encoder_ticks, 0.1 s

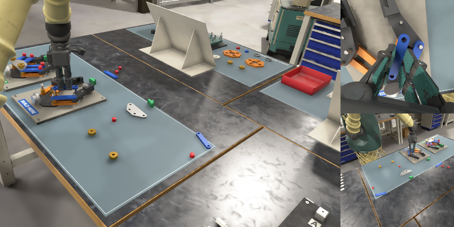R joints 141 4 24 107 -28 -42 98, 699 -43 84, 0 0 -100, -86 -50 0, 17. Torso joints 561. Base. Camera -188 -677 648, 82 19 -54, 28 -95 9
3656,2093,2324,3264,1732,1575,3169,17,561,0,0,2048

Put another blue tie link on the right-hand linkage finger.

3652,2092,2322,3264,1732,1582,3169,0,561,0,0,2048
